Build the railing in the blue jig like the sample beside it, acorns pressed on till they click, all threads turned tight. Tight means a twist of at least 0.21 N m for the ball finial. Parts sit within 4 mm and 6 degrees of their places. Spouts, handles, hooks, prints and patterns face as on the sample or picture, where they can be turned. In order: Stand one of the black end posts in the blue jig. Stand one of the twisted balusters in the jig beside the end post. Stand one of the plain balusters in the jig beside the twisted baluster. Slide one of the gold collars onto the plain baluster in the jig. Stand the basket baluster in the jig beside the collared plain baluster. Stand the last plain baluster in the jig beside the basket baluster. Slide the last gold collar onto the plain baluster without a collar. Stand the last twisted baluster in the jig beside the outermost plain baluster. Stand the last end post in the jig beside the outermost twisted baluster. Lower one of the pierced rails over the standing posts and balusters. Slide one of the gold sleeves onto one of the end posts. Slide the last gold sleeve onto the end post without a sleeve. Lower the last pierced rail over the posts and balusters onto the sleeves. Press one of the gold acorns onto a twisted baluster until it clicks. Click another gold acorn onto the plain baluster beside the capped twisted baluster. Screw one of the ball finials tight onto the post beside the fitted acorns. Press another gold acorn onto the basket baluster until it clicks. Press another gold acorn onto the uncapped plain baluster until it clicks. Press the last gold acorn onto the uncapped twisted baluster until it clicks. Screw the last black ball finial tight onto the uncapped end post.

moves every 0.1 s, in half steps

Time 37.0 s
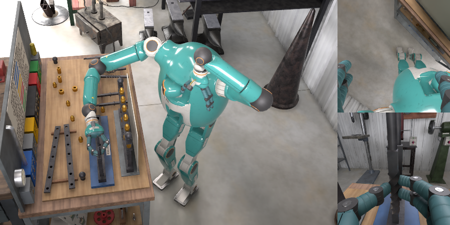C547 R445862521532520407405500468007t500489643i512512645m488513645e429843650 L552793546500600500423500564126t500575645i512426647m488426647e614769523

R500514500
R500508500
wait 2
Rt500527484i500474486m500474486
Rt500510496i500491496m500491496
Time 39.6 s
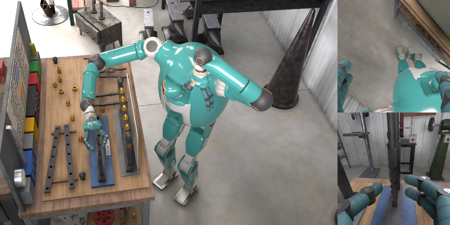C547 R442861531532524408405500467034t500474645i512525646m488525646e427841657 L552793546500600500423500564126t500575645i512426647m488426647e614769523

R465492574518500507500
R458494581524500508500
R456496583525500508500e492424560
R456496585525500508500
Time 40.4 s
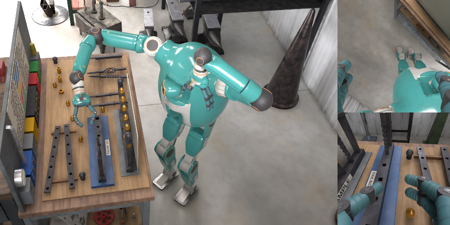C547 R424860566526558423405500468034t500474645i512525646m488525646e425815682 L552793546500600500423500564126t500575645i512426647m488426647e614769523

R477498544516498505500
R486498527510500503500
R493500512
hold
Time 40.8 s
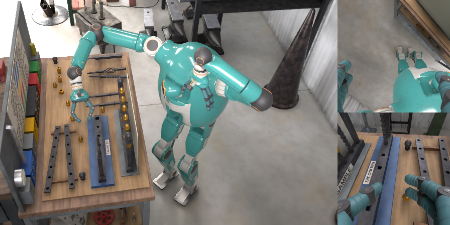C547 R421860571525563426405500468034t500474645i512525646m488525646e426812685 L552793546500600500423500564126t500575645i512426647m488426647e614769523

hold
hold
R500500500 B502502500
B506507500
B513515500
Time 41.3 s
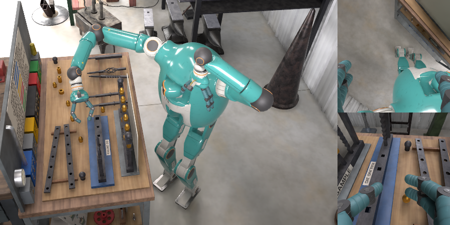C547 R421860569525562426405500467034t500474645i512525646m488525646e427812684 L552793544500600500423500564126t500575645i512426647m488426647e614769521

B520522501
B525528501
B528531501
B528531500
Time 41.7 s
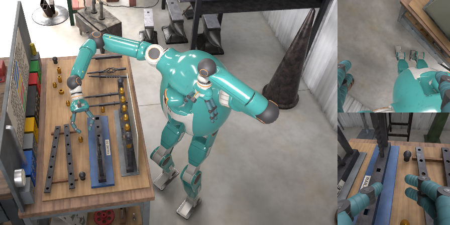C547 R424860552525563426406500467034t500474645i512525646m488525646e429812668 L555793526500600500423500564126t500575645i512426647m488426647e616769506

B527530500
B524527501
B520522501
B514515500
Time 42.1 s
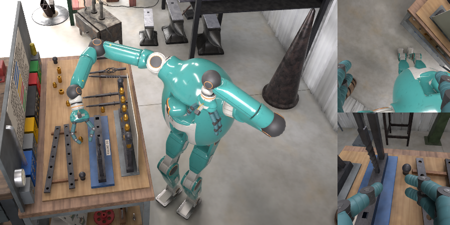C547 R426860536525563426406500467034t500474645i512525646m488525646e431812652 L557793511500600501423500564126t500575645i512426647m488426647e619769491

B507508500
hold
hold
hold
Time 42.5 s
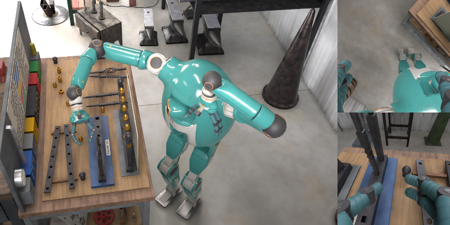C547 R426860536525562426406500467034t500474645i512525646m488525646e431812650 L557793511500600500423500564126t500575645i512426647m488426647e620769488

hold
hold
hold
hold
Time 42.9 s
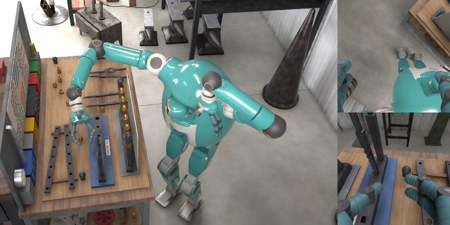C547 R426860535526563426406500467034t500474645i512525646m488525646e431812650 L557793511500600500423500564126t500575645i512426647m488426647e619769488

hold
hold
R500500502
R499500510502504498500
